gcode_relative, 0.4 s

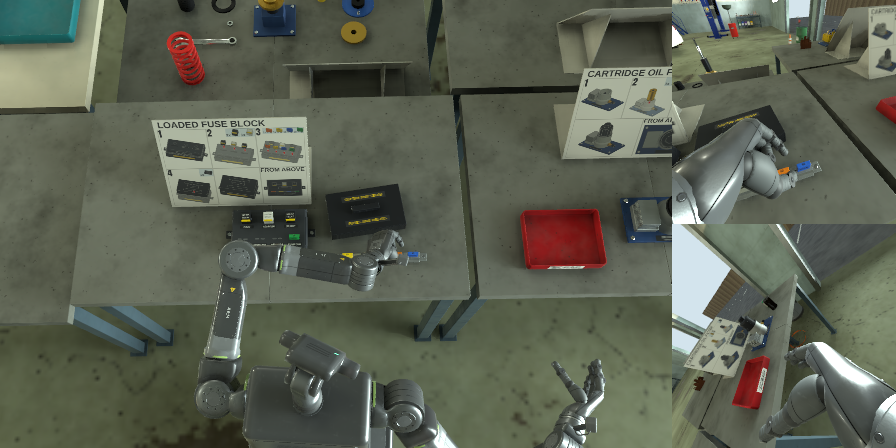R 174 -649 187, 95 20 -24, 12 -95 -30, 96, tips 15 -12 123, 21 106 124, 4 106 125, -13 107 122, -28 104 102. L 471 -218 105, 4 -53 -85, -99 -11 2, 14, tips 15 -27 124, 15 -67 125, 6 -43 74, -10 -40 66, -22 -39 60. Base. Camera -64 -101 1783, 34 4 -94, 6 -100 -2

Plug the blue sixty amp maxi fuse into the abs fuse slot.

T1 G91 G1 X0.2 Y0.5 Z0.2
T2 G91 G1 X-1.8 Y-12.4 Z-15.7 A0.6 B-0.5 C-1.2 S13.5
